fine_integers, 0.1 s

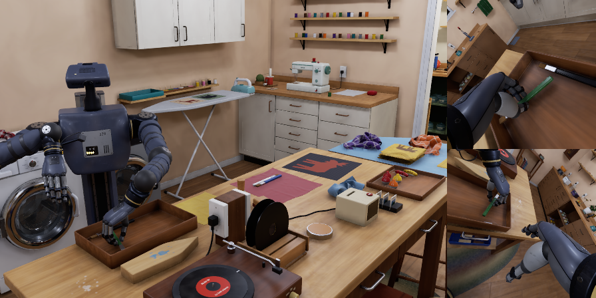R 486 -153 151, 0 0 -100, 100 0 0, 96, tips 15 -12 123, 21 106 124, 4 106 125, -13 107 122, -28 104 102. L 670 1 36, 0 0 -100, -1 100 0, 10, tips 15 -34 125, 21 -60 125, 4 -58 126, -13 -56 122, -27 -56 109. Base. Camera 1966 -92 734, -90 33 -30, 35 94 -2
48550,-15298,15137,-22219,-22196,11,9600,1494,-1202,12307,2111,10563,12425,395,10632,12533,-1255,10667,12163,-2815,10434,10224,67021,92,3574,95,-31388,26,1024,1546,-3416,12457,2147,-6045,12523,392,-5835,12553,-1265,-5585,12164,-2749,-5571,10878,0,0,0

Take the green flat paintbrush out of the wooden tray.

48508,-15282,15166,-22225,-22200,6,9600,1492,-1200,12307,2113,10562,12425,393,10631,12533,-1256,10666,12164,-2816,10434,10224,66394,910,6661,225,-31388,30,0,1612,-4470,12145,2122,-5591,12383,410,-5628,12418,-1224,-5464,12142,-2743,-5567,10879,0,0,2
